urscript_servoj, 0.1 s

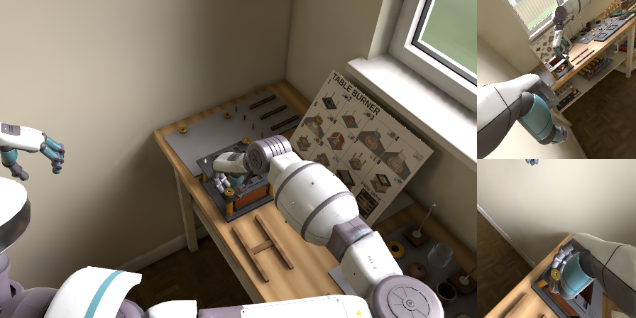R joints 105 79 -82 120 98 -52 -20, 600 -306 138, 1 0 -100, 55 83 0, 27, tips 21 35 153, 34 82 154, 9 81 154. L joints 121 75 -83 137 97 -60 4, 500 178 255, 1 0 -100, -50 86 -1, 58, tips 21 -19 153, 30 -97 154, 6 -97 155. Torso joints 452. Base. Camera -123 -447 1100, 66 10 -75, 15 -99 0
servoj([1.8285, 1.3779, -1.4361, 2.0890, 1.7093, -0.9163, -0.3466]) # right
rq_move(198) # right
set_thumb([0.021, 0.035, 0.153]) # right
set_index([0.034, 0.082, 0.154]) # right
set_middle([0.009, 0.081, 0.154]) # right
servoj([2.1160, 1.3012, -1.4464, 2.3902, 1.6977, -1.0453, 0.0665]) # left
rq_move(131) # left
set_thumb([0.021, -0.019, 0.153]) # left
set_index([0.030, -0.097, 0.154]) # left
set_middle([0.006, -0.097, 0.155]) # left
set_torso([0.452])
set_base([0.000, 0.000, 0.0000])

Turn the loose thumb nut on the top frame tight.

servoj([1.8055, 1.3053, -1.3954, 1.9650, 1.9577, -1.0832, -0.8171]) # right
rq_move(196) # right
set_thumb([0.021, 0.034, 0.153]) # right
set_middle([0.009, 0.082, 0.155]) # right
servoj([2.1154, 1.3011, -1.4468, 2.3889, 1.6985, -1.0451, 0.0650]) # left
set_thumb([0.022, -0.019, 0.153]) # left
set_index([0.030, -0.098, 0.155]) # left
set_middle([0.006, -0.097, 0.154]) # left
set_base([0.000, 0.000, 0.0001])
